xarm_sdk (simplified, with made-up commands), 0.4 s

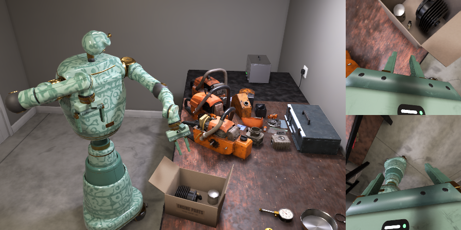R 401 -253 1213, -1 0 -100, 0 -100 0, 110. L 691 63 1036, 47 -3 -88, -49 -84 -24, 35. Camera 1455 -810 1897, -60 63 -49, 72 69 -1
right.set_servo_cartesian([401.3, -252.6, 1212.9, -179.7, 0.3, 0.0])
right.set_gripper_position(850)
left.set_servo_cartesian([691.4, 62.9, 1036.0, -165.0, -24.0, -36.7])
left.set_gripper_position(267)

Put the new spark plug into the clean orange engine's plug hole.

right.set_servo_cartesian([401.0, -251.8, 1213.5, -179.8, 0.1, 0.1])
left.set_servo_cartesian([642.7, 122.6, 1028.9, -168.5, -24.2, -26.0])
left.set_gripper_position(266)
